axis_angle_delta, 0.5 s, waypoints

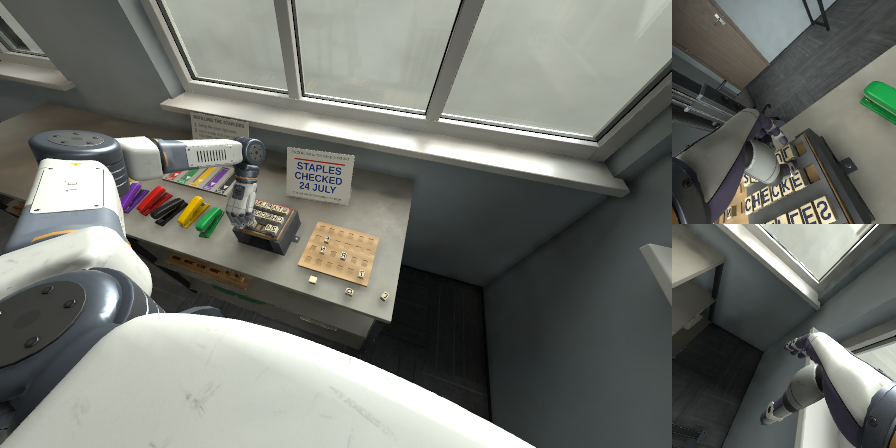R 346 -471 304, 0 0 -100, 100 0 0, 96, tips 15 -12 123, 21 106 124, 4 106 125, -13 107 122, -28 104 102. L 417 460 105, 0 -1 -100, 100 7 0, 16, tips 15 -25 124, 15 -68 125, 7 -43 73, -10 -41 63, -22 -39 57. Base. Head 22 53. Camera 118 28 673, 56 23 -80, 38 -93 0

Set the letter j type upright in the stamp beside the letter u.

right position: 0.0 0.0 0.0
left position: -0.4 -5.2 3.2; rotation: 0.10 0.20 -0.98 2.6; gripper: 1.5; thumb: 0.0 0.0 0.0; index: 0.0 0.0 0.0; middle: 0.0 0.0 0.0; ring: 0.0 0.1 0.2; little: 0.0 0.0 0.3
base: 0.0 0.0 0.0
